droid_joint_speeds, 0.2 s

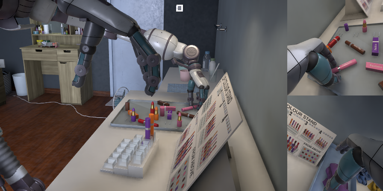R joints 112 75 -80 129 -116 75 -123, 622 -309 332, 0 0 -100, 100 0 0, 119, tips 21 -14 152, 30 130 154, 6 130 155. L joints 81 62 -73 69 118 -55 -54, 741 492 24, -12 -12 -99, -70 72 0, 16, tips 22 -32 153, 23 -84 154, 9 -54 93. Torso joints 474. Base. Camera 793 -796 462, -22 93 -30, 97 23 0

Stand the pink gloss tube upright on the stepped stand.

[0.00, 0.00, 0.00, 0.00, 0.00, 0.00, 0.00, 0.00, 0.000, 0.000, 0.000, 0.000, 0.000, 0.000, 0.000, 0.000, 0.000, 0.00, 0.00, 0.00, -0.01, 0.00, -0.01, -0.01, 0.91, 0.000, -0.015, 0.000, 0.000, 0.010, -0.001, 0.000, 0.000, 0.000, 0.000, 0.000, 0.000, 0.00]
